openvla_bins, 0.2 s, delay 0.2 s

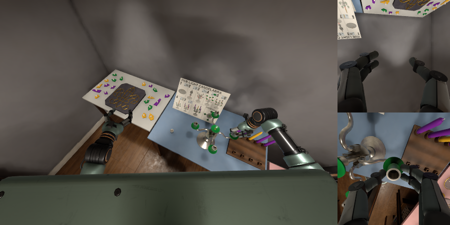R 434 138 721, -3 53 85, 99 12 -3, 30, tips 0 -25 145, 12 22 146, -12 22 146. L -252 -2 602, 6 -68 73, -98 -18 -9, 68, tips 0 43 146, 12 -41 147, -12 -42 147. Base. Camera 1683, 0 -54 -84

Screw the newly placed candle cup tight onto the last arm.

128 128 128 131 85 62 65 128 127 128 128 128 128 128 128 128 128 128 128 128 128 128 137 128 128 128 128 128 128 128 128 128 128 128 128
